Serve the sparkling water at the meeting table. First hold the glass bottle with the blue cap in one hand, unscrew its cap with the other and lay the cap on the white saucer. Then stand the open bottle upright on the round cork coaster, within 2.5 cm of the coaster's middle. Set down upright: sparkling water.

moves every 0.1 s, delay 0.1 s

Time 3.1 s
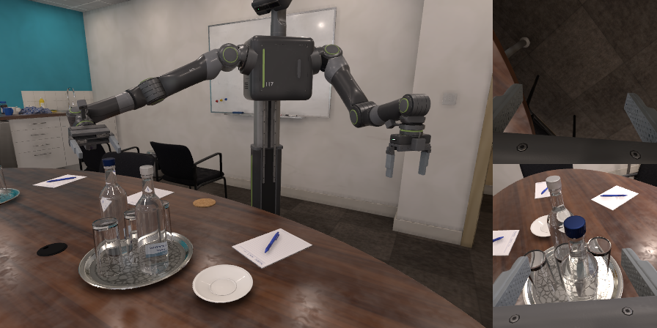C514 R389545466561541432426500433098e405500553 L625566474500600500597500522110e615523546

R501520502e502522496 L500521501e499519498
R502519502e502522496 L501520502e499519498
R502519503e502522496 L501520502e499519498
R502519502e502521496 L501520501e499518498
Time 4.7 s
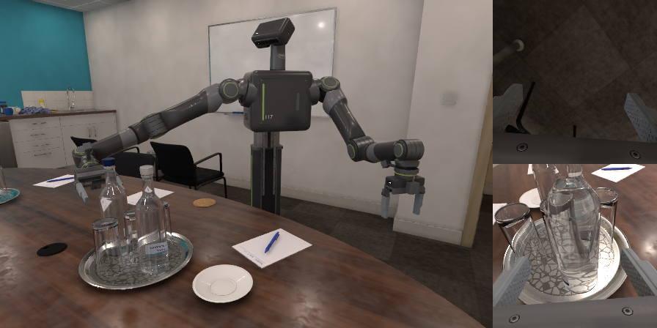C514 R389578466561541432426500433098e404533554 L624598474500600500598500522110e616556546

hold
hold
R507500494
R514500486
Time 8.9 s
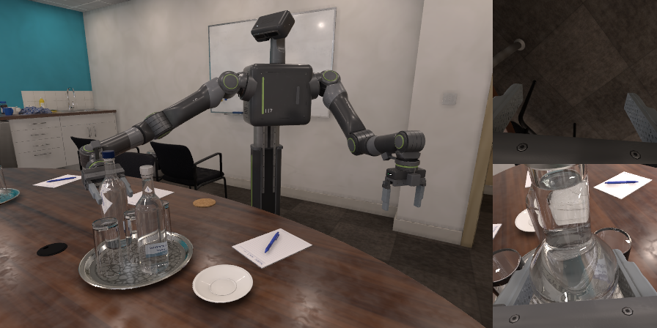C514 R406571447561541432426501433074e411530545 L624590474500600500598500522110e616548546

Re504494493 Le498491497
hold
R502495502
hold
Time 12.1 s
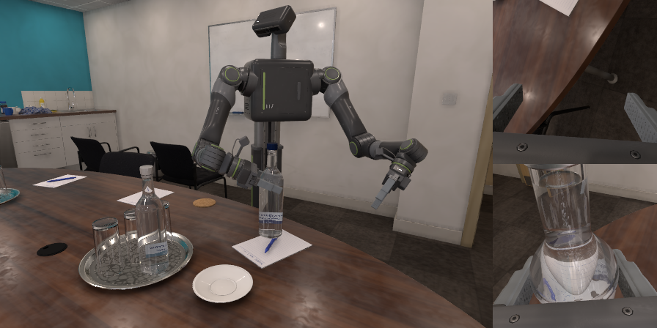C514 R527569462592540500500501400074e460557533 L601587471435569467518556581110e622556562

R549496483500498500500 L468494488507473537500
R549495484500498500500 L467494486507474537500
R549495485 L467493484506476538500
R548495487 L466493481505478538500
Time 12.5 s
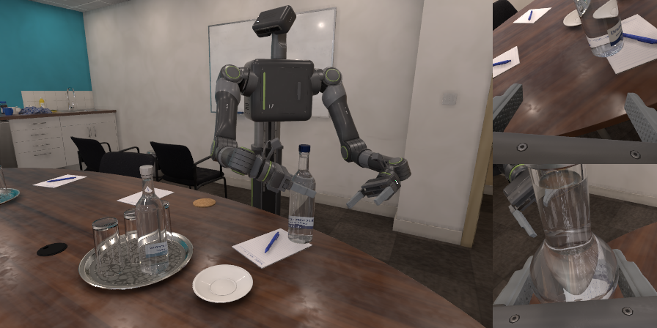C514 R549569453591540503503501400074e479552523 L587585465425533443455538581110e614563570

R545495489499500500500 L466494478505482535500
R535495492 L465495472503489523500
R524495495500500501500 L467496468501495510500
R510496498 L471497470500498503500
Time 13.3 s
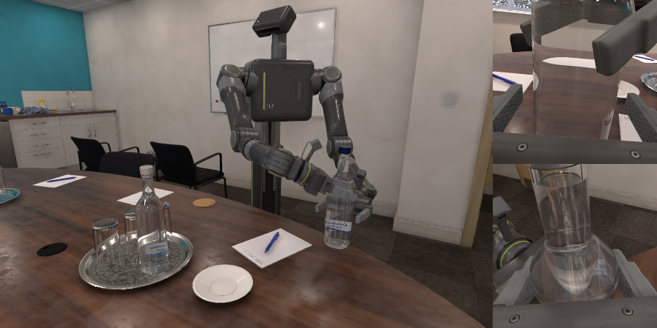C514 R572569447591541503503500400074e497541515 L561584442435501424424500565110e595555553

hold
hold
hold
hold
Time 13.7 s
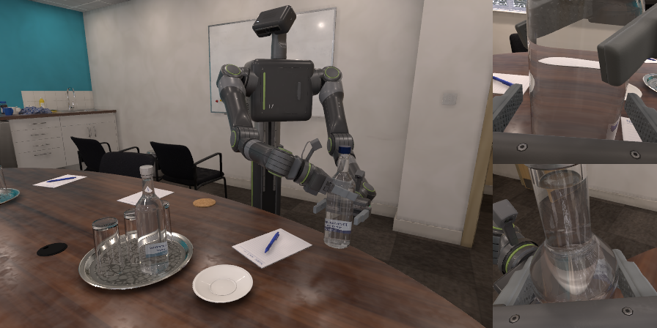C514 R572569447591541503503500400074e497541515 L560584441435501424424500565110e594552550

hold
R498496502
hold
hold
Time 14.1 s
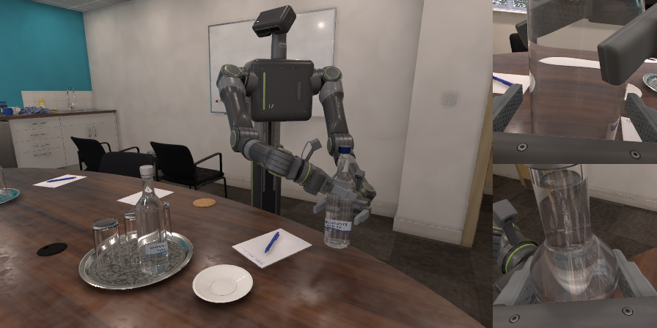C514 R571569447591541503503500400074e496541515 L560584441435501424424500565110e594552550

R499496503
hold
hold
L499497504500500500460
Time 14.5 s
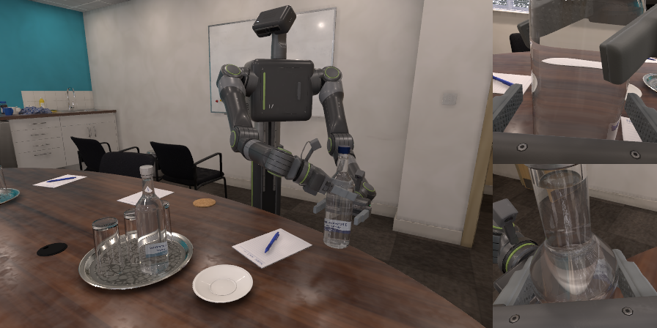C514 R571569447591541503503500400074e496541515 L560584441435501424424500565110e594552550

L499497504500500500460
L499498504500500500460
hold
L499497503500500500460
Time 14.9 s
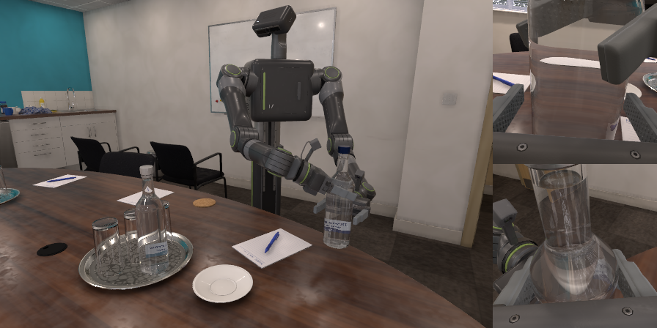C514 R571569447591541503503500400074e496541515 L560584441435501424424500565100e594553550

L499496503500500500460
L500496504500500500460
L500497504499500500490
R499496502 L500497503499500500490
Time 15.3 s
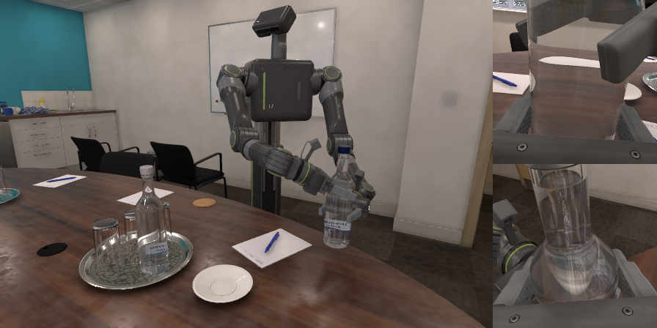C514 R571569447591541503503501400074e496541515 L560584441435501424424500565072e594553551

L500497503500500500490
hold
L500497504
hold
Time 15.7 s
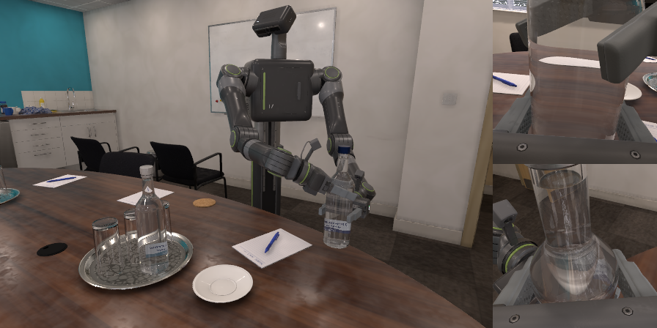C514 R571569447591541503503501400074e496541515 L560584441435501424424500565072e594553550

R500498503500500500528
hold
hold
hold
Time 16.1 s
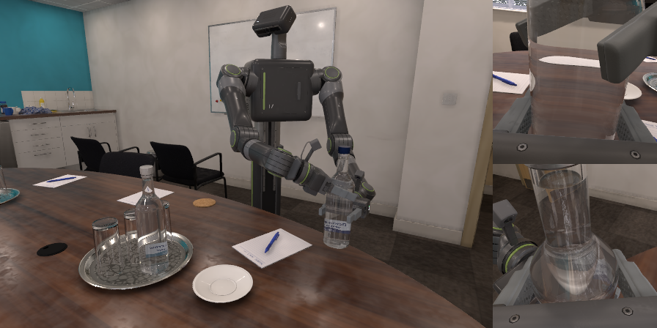C514 R571569447591541504504501400074e496541515 L560584441435502424424499565072e594553551

R498500503500500500500
hold
hold
hold
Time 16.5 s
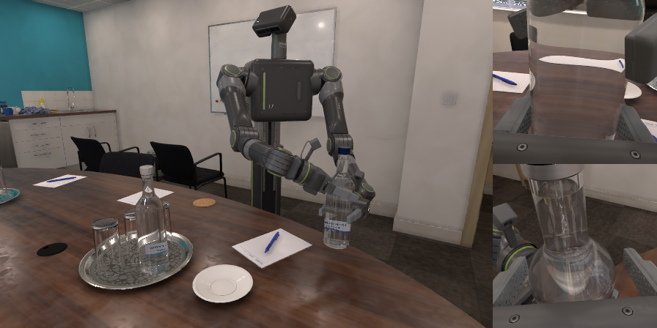C514 R571568447591541503504500400102e496541515 L560585441435501424424499565072e594553551

hold
hold
R498498503
R488498503
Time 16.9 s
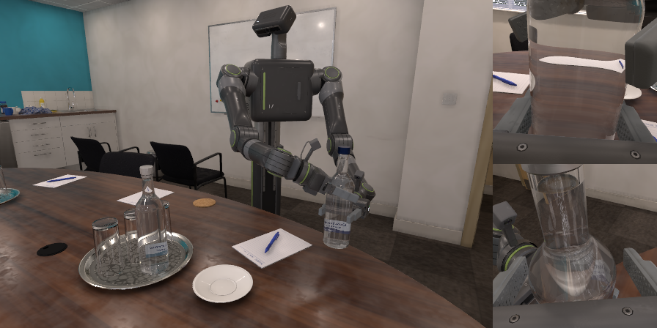C514 R571569447591541503504501400102e496541515 L560584441435501424424500565072e594553551

R477498502
R472497502499501501500
R474495502499502503500
R484490502500505508500
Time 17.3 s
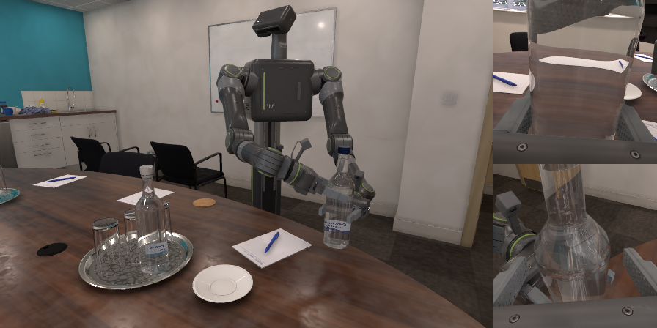C514 R563568447591541503503500400102e491543516 L560584441435501424424500565072e594553551

R494484502500509514500
R501477502500512520500
R503472501500515525500
R507468498498516527500
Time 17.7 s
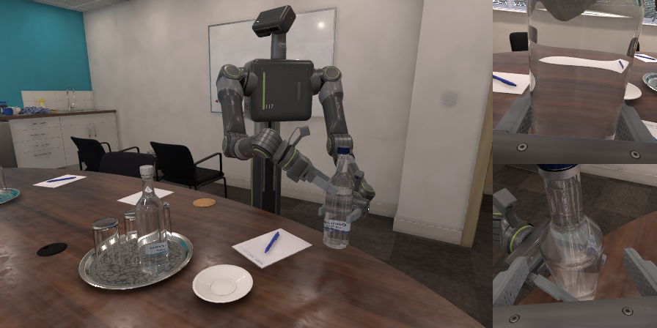C514 R559563447581559492491500400102e490547519 L559584441435501424424500565072e594553551

R509467496497516528500
R511469493497515529500
R512470492498515529500
R508471498507518527500
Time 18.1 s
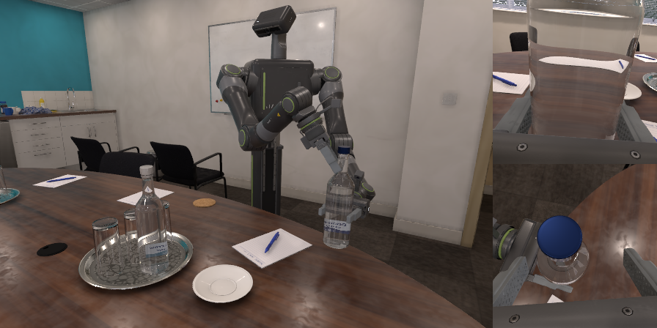C514 R562549444546585474469488406102e507537516 L560584441435501424424500565072e594553551

R503471505516522523500
R500474509519521516500
R499479511518518511500
R497486510514514506500
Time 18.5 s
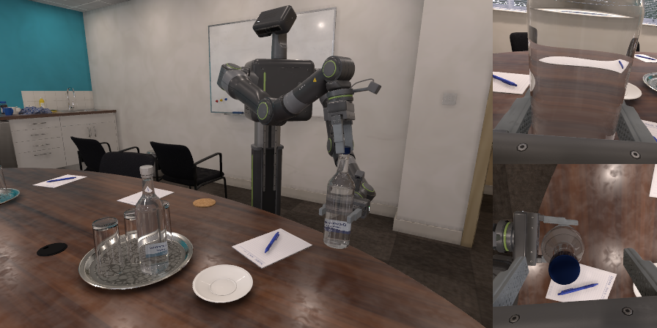C514 R565538444508599485447491416102e522512508 L560584441435501424424500565072e594553551

R498494508510509503500
R498507506505504501500
R498514504
R499512504
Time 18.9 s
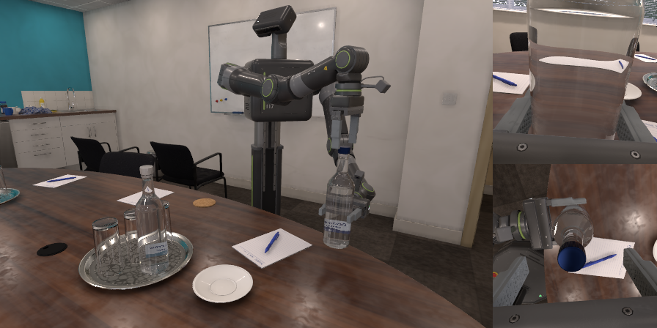C514 R565536446499600500435500424102e524498506 L560584441435501424424500565072e594553551

hold
hold
R498498504
hold
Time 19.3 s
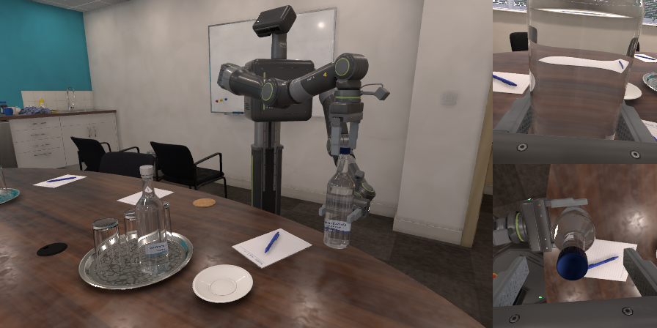C514 R565539446500600500435500424102e524500506 L560584441435501424424500565072e594553551

hold
R497499504
R497499505
hold
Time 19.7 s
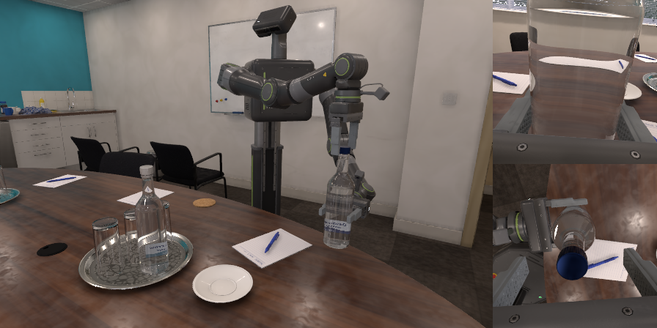C514 R565539446500600500435500424102e524501506 L560584441435501424424500565072e594553551

R498499504
hold
hold
R499499504500500500460
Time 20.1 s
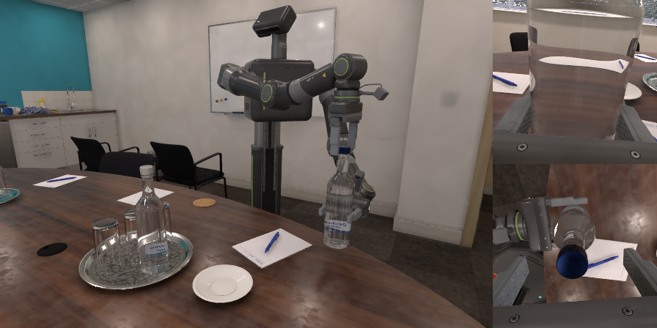C514 R565539447500600500435500424102e524502506 L560584441435501424424500565072e594553551

R500499504500500500460
R500498504500500500460
hold
hold
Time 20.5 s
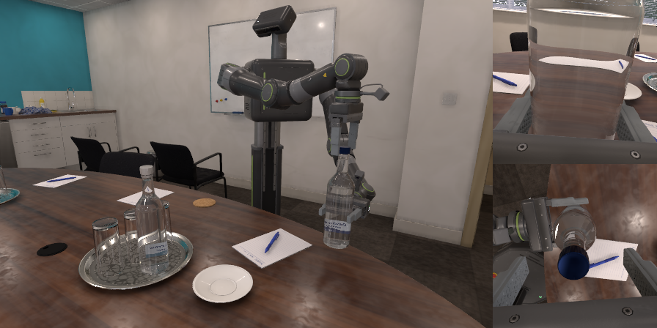C514 R565539447500600500435500424102e524501506 L560584441435501424424500565072e594553551

R498499504500500500460
R498499503500500500460
R498498503499500500460
R498498504499500500460
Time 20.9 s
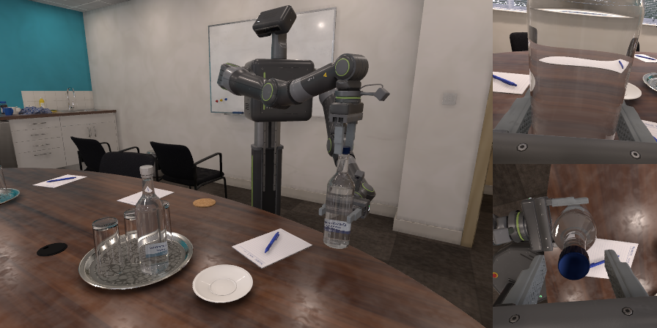C514 R565539447499600501435500424062e524500506 L560584441435501424424500565072e594553551

R498499504500500499460
R498499504500500500460
R498498504500497500461
R498498504500482500500
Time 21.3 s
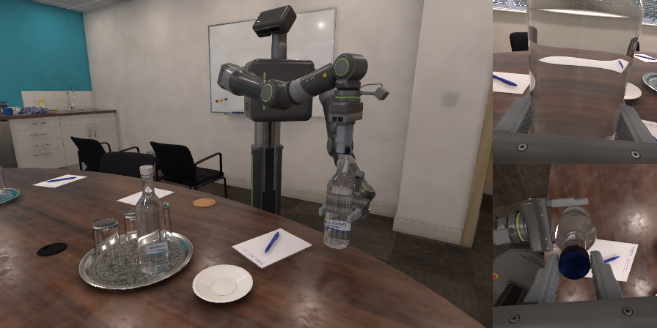C514 R565539447500600500435500424031e524501506 L560584441435501424424500565072e594553551

R498499504500465500500
R498498504500452500500
R498498504500445500500
R498497503500443500500
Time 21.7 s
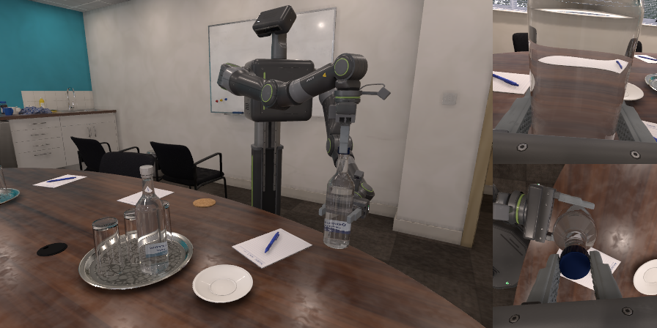C514 R565539447500600500475500403031e524501506 L560584441436501423423499564072e594553551

R498497503500443500500
R498497503499443500500
R498498504499443500500
R499498504499443500500
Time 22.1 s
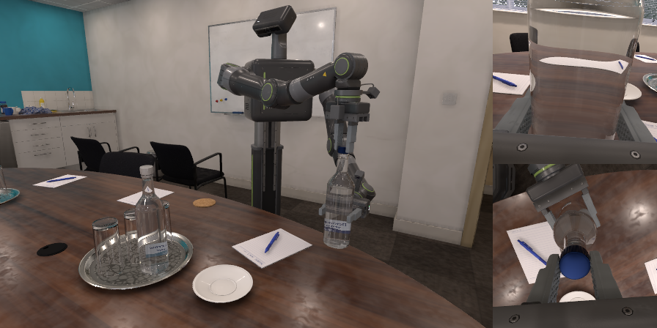C514 R565539447500600501557501418031e524501506 L560584441435501424424500565072e594553551

R499498503499443500500
R499497503499443500500
R498497503499444499500
R498497503499444499500
